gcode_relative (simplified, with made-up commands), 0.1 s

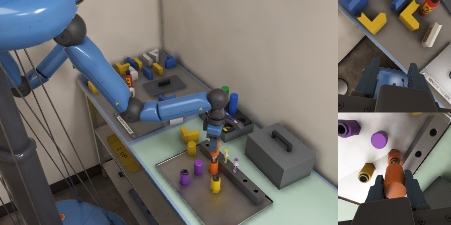R 228 -685 156, 0 -1 -100, 100 9 0, 36. L 457 26 213, 34 0 -94, 0 -100 0, 50. Base. Camera -739 -946 1104, 71 33 -62, 40 -91 -3

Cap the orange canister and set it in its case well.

T1 G91 G1 X0.1 Y-0.1 Z-9.4 A0.0 B0.0 C0.0 S26.1
